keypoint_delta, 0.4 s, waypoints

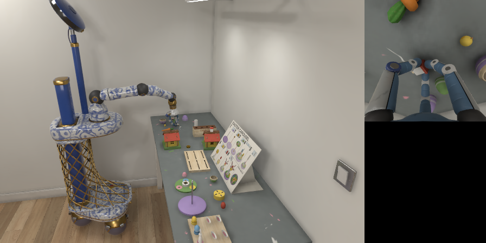R -72 934 2160, 8 100 -1, -41 4 91, 14, tips 0 -18 146, 6 3 146, -17 11 146. Base. Camera 953, 0 39 92, 100 1 0

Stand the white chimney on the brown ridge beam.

R500446499494500514505499489t500507497i491495495m509494496
